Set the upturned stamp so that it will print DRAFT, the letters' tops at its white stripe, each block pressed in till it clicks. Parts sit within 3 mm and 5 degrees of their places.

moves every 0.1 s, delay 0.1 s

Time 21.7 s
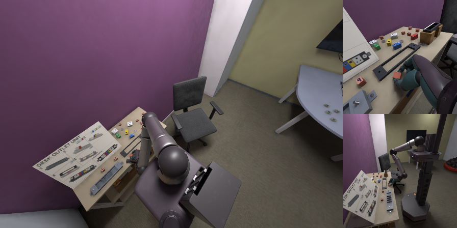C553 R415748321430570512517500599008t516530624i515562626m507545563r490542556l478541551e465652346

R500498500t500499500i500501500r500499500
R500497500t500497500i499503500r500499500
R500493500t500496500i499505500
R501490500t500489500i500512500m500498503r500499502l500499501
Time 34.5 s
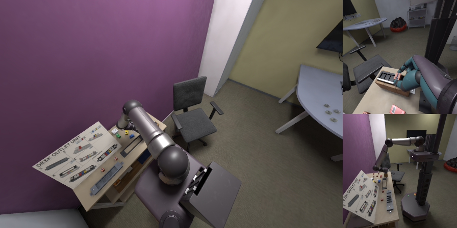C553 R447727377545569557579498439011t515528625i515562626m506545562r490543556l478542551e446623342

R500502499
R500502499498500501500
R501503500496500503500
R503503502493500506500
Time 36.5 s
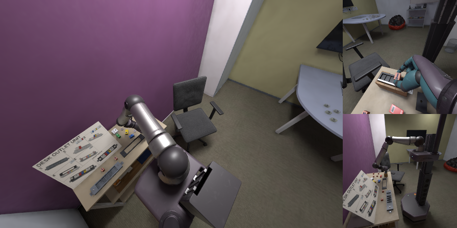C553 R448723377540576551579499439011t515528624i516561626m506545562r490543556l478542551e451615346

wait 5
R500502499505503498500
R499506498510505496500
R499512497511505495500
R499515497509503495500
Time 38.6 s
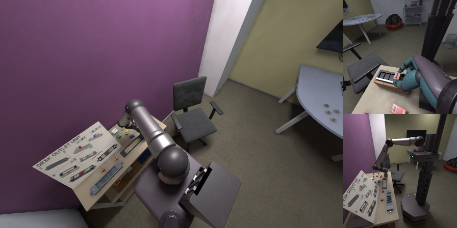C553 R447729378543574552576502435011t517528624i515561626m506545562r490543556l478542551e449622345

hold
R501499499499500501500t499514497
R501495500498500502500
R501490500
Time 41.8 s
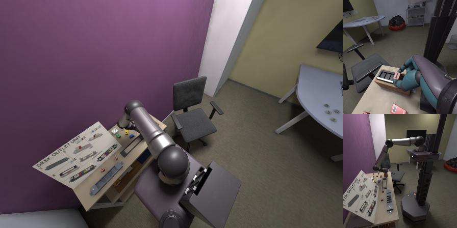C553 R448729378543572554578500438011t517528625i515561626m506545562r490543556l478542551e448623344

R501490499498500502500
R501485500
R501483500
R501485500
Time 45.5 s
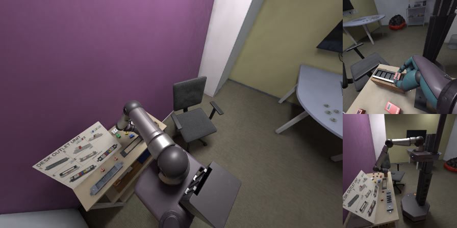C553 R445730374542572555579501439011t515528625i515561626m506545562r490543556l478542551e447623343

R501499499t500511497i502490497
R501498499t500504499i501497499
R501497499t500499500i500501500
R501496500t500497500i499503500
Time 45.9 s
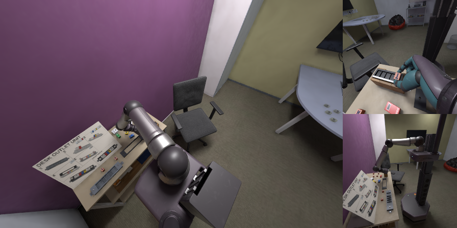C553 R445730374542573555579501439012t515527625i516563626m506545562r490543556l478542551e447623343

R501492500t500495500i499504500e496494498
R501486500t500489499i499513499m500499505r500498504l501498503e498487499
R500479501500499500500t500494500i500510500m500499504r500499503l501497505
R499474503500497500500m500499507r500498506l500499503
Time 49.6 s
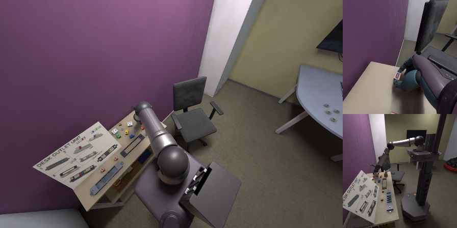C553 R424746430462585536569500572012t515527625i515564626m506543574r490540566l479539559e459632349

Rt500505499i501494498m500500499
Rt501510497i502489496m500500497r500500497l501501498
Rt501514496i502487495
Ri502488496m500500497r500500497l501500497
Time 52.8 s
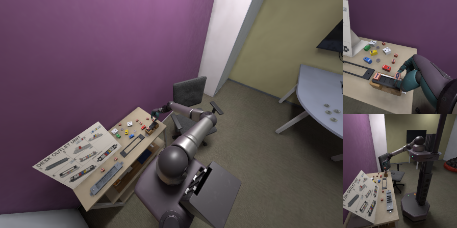C553 R457720393466585459424500564010t515528624i515562625m507545562r490543556l478542551e552643338

R501507497500498500500
R500505498
hold
R500500499t502514497i502488497
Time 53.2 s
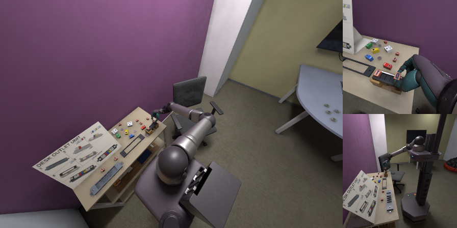C553 R458723393467585458422500562010t515528624i515562625m507545562r490543556l478542551e551645338

hold
hold
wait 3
R499499498
hold
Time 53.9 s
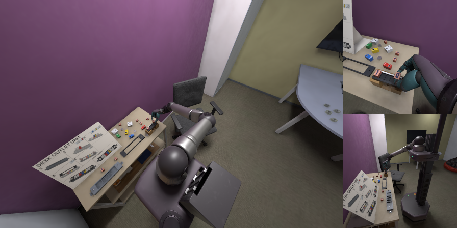C553 R458723393467585458422500562010t516529624i515563626m507545562r490543556l478542551e551645338

hold
hold
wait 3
R502503501496499504500
R504507502493499508500
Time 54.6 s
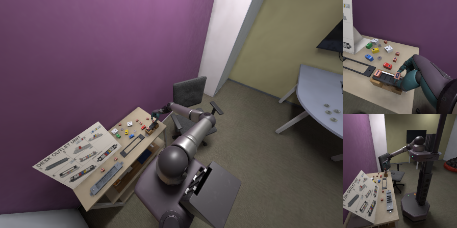C553 R458723392467585458422500562010t516529624i515563626m507545562r490543556l478542551e551645338

R504513502491499509500
R503516501493499507500
R501514500495500504500e490511502
R500510499e494503504
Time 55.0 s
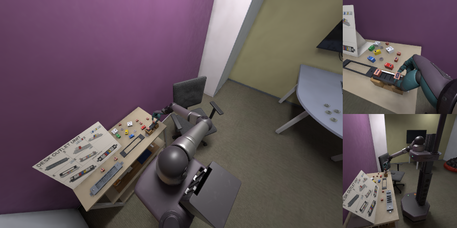C553 R459727393460577451421499561010t516529624i515563626m507545562r490543556l478542551e548653337

R501505499
R501503500
R501502500502500498500
R500502498504500497500
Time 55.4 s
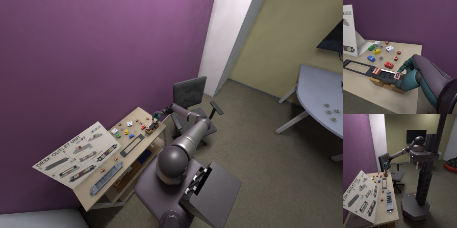C553 R459729393459576450421499562010t516529624i515563626m507545562r490543556l478542551e547653338

R498502497507500495500
R498501496509500494500
R498500496507500495500
hold
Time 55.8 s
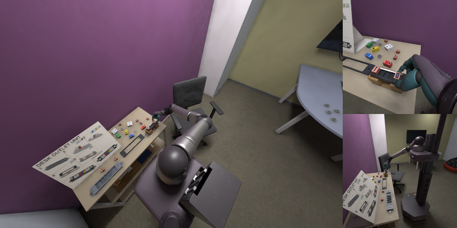C553 R458730393464582455421499562010t516529624i515563626m507545562r490543556l478542551e548651338

hold
Rt501512496i502486495
hold
hold
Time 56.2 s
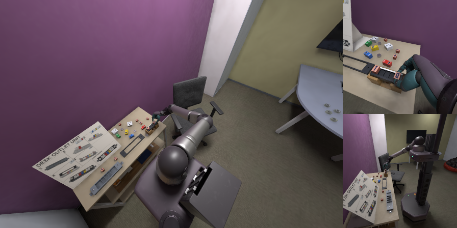C553 R458730393465583457421499562010t516529624i515563625m507545562r490543556l478542551e549649338

Rt500507499i501494499
R500499499t500501500i500501500
R500498499t500498500i500503500
R499496499t500496500i500504500
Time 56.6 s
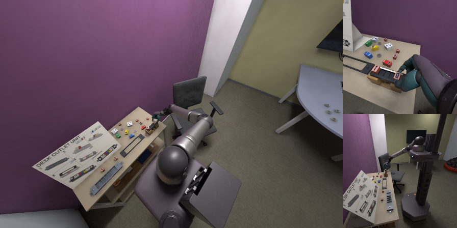C553 R458730393465583457421499562012t516528624i515564626m507545562r490543556l478542551e549649338

R499491498t500492500i500509500m500500502r500499502l500500501
R499486498t500495500i500507500m500499507r501497503l500500503
R499479499501500499500i500504500m500498508r500498506l500499504
R498474500502500498500m500499507r500499504l501498506
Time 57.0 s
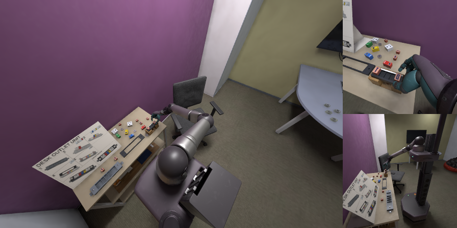C553 R458727393465583457421499561022t516521624i515572626m507544567r490540558l478542553e550648339

R493474500504500497500m500500505r500500503l501498504
R489478500507500494500r500500502l501499503
R481486501512500491500r500500502
R475492502516500487500t500501500i500499500m500500501r500500502e481456523
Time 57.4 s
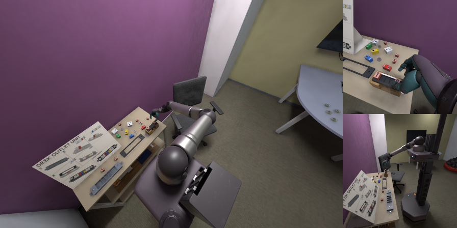C553 R456719393469587462421499562022t516521624i515572626m507543573r490540563l479539558e551639341

R468497502520500484500t499501500r500500502l500500501e461436533
R463499502523500482500r500500502
R465498501522499484500
R470498500519499487500
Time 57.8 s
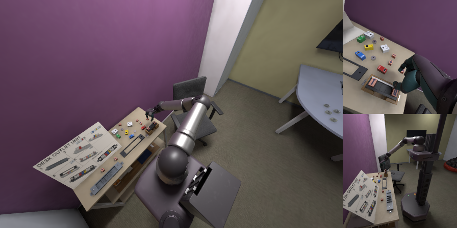C553 R446721395487598482421501562021t515522624i515572626m507543574r490540565l478539559e540621351

R476496501515499489500
R479495503514500490500e370440491
R478495505516500489500e374461478
R475498505519501487500e374478466
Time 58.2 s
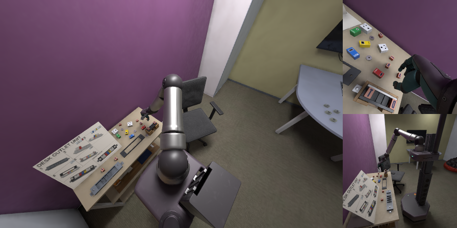C553 R439720396500600499420501561021t515522624i515572626m507543574r490540566l478539559e500592357

R471500506521501485500e378493457
R470509505522501483500
R469519504522500482500
R471529503520500484500
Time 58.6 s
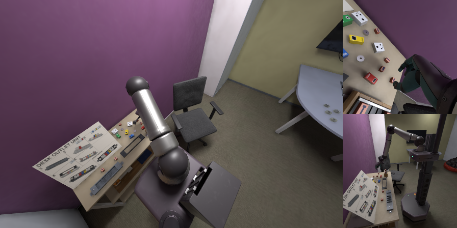C553 R430721399516596521421500561021t515522624i515572626m507543574r490540566l478539559e461587345

R474536503518499486500
R481539501514499490500
R488541500510500492500
R495537499
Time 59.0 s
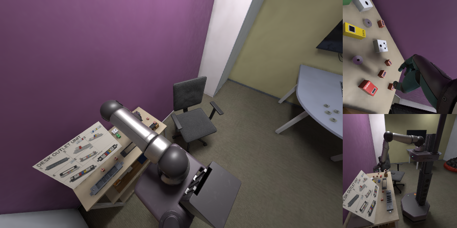C553 R422731401529587539421499561021t515522624i515572626m507543574r490540566l478539559e432605326

R499530498
R501519498
hold
hold
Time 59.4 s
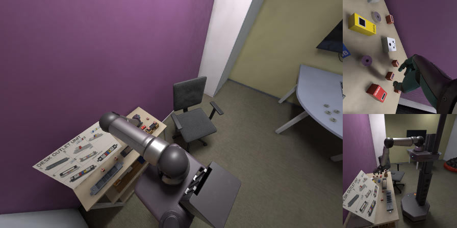C553 R421740401532585542421500561021t515522624i515572626m507543574r490540566l478539559e426619320

hold
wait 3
R502500500
R502500501
R502500501
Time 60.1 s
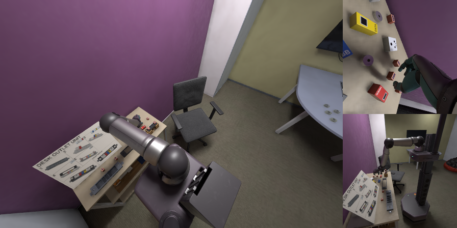C553 R421741401532585542421500561021t515522624i515572626m507543574r490540566l478539559e426620320

hold
hold
R502505499500499500500t500502500i499497500
R502510499t500505500i499494500
R502513499i500494500
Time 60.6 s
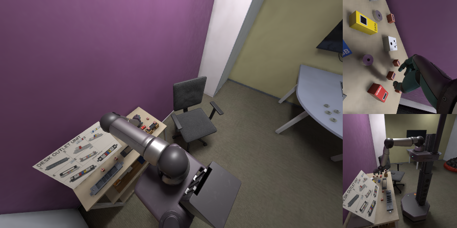C553 R421741401532585542421500561020t515523624i515571626m507543574r490540566l478539559e426620320

R501511499t500504500i501493500
R501508499t500504500i501493500
Rt500504500i500493500
R501502500t500503499i500496498
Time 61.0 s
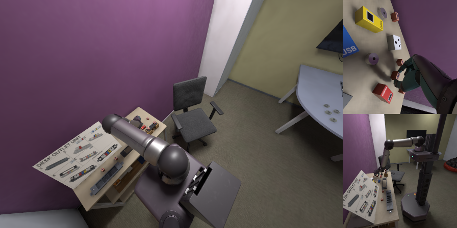C553 R422745401532585542420500561012t515527624i515564626m507543574r490540566l478539559e426624320

Rt501508498i501492497m500500498r500501498l501500498
Rt502513496i502488495m500500497r500500497
Rm500500497r500500497l501500497
Rt502513496i502487496m500500497r500500497
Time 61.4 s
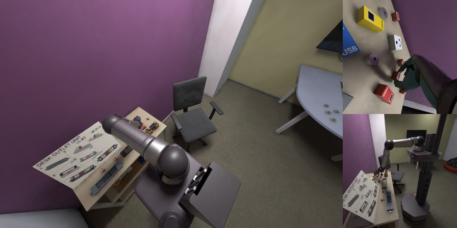C553 R421746401532585542420500561010t514528624i515562625m507543572r490540564l479539558e426624320

Rt502513497m500500497r500500497l500500498
Rm500500497r500500497l500500498
Rm500500497r500500497l500500498
R501497500
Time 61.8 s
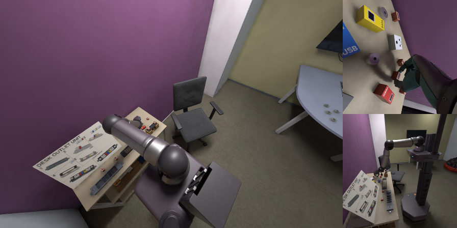C553 R421746401532585542420500561010t514528624i515562625m507544569r490540560l479540555e426624320

R501491500m500500497r500501498l500501498
R501480500
R502467499m500500497r500501498l500501498
R507458497
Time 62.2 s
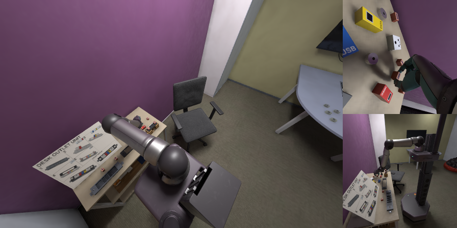C553 R422744401532585542420500561010t515528624i515562625m507544565r490541558l479540553e426622320

R512452495
R521452492m500501499r499502499l500501499
R529455489500501500500
R539464485
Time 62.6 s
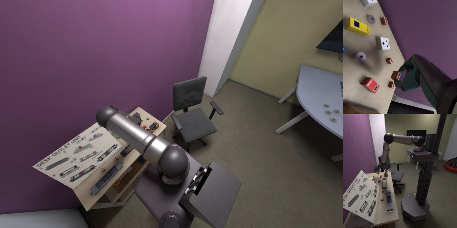C553 R425729400532585542420500560010t515528624i515562625m507544563r490541556l478541551e427607321

R546476481500501500500
R550486480500501500500
R550494480
R545499482
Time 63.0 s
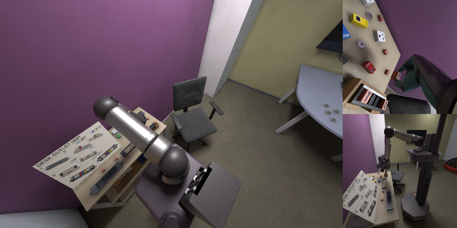C553 R438720394532585542421500561010t515528624i515562625m507545563r490543556l478542551e431595322

R539502485500501500500
R529505488
R521508492
R513510494
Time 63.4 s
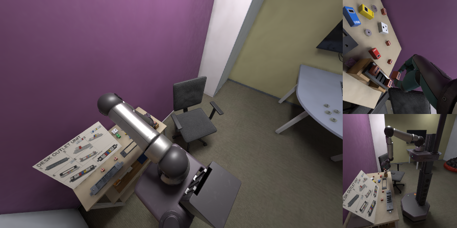C553 R451720389533585542422500562010t515528624i515562625m507545563r490543556l478542551e434594326

R507509497
R503507499
R501503500
hold
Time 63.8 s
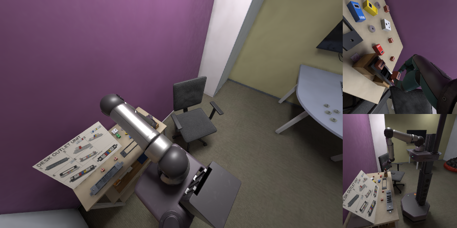C553 R455723387533585542422500562010t515528624i515562625m507545563r490543556l478542551e435597328

hold
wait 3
R501502499504501497500
R500506499507501494500
R500511498509501492500
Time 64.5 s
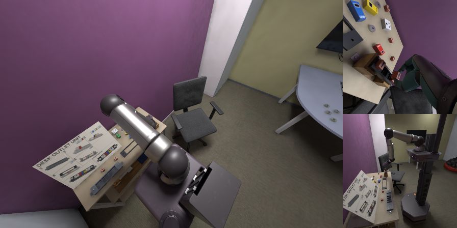C553 R455723388533584542422500562010t515528624i515562625m507545563r490543556l478542551e434598327

R500514499508501493500
R501513499
R501510500
R501506499
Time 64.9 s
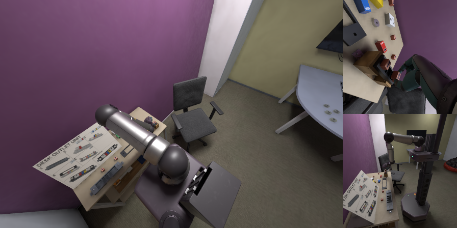C553 R455727388540577549422501563010t515528624i515562625m507545563r490543556l478542551e427607320

R500503498
R500502499499500502500
R501502500497500503500
R502502502494500505500
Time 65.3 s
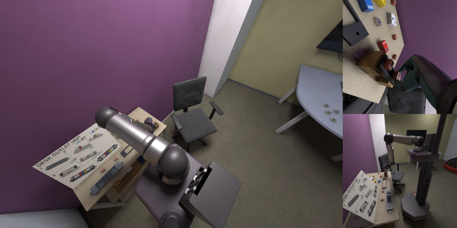C553 R455729387540577549423500563010t515528624i515562625m507545563r490543556l478542551e426609320

R503502503492500507500
R503501502493500506500
hold
hold
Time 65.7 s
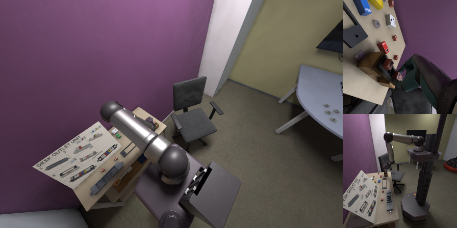C553 R455730388535583543423500563010t515528624i515562625m507545563r490543556l478542551e431606327

hold
hold
R501500500
Rt501507498i501494498
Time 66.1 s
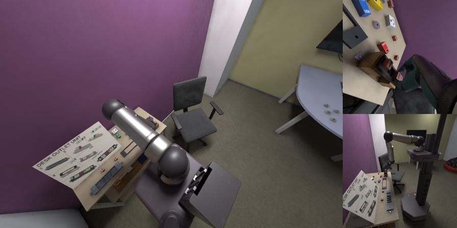C553 R455730388535584542423500563010t515528624i515562625m507545563r490543556l478542551e433605328

Rt500499500i500499500
R501498500t500498500i500502500
R501497500t500496500i500504500
R501494500t500491500i500511500m500500502r500499502l500499501
